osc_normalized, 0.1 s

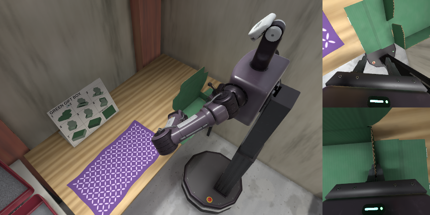R 335 -267 798, 40 -2 -92, -6 -100 0, 3. L 258 165 895, -2 -28 -96, -50 -83 25, 55. Base. Camera -84 854 2073, 40 -50 -77, -77 -64 1

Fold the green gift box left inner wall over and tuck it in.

[0.000, 0.000, 0.000, 0.000, 0.000, 0.000, 0.92, -0.009, 0.056, -0.025, -0.031, 0.024, 0.095, -0.01, 0.000, 0.000, 0.000]
